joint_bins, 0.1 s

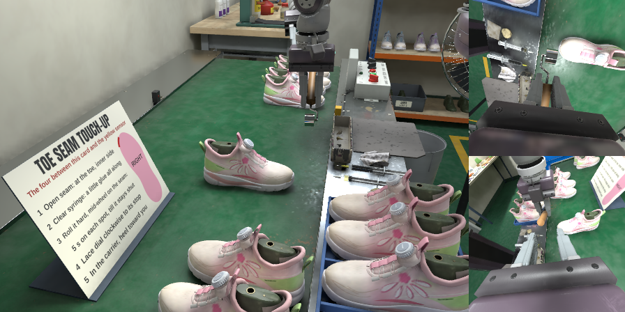R joints 24 36 67 26 -130 -90 -130, 481 -191 279, -5 87 -50, 99 0 -11, 40. L joints -27 50 15 79 4 40 -73, 467 -25 195, -7 -1 -100, 99 -13 -7, 21. Torso joints 854. Base. Camera 545 876 512, 9 -88 -46, -99 -11 0

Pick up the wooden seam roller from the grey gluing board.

122 123 135 132 132 135 125 108 129 128 128 128 129 128 130 0 128 128 128 128
